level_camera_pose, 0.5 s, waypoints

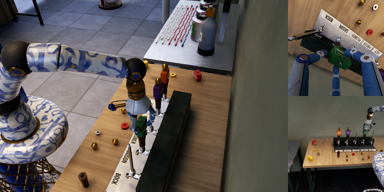R -43 667 603, 1 100 0, 29 -1 96, 50, tips 0 -33 147, 29 17 147, -29 17 147. Base. Camera 941, -3 66 75, 100 4 0
R489667401501600500529499596050t500500500i500500500m500500500 B500500500

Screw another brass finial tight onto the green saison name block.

R482656408501600500528499596050
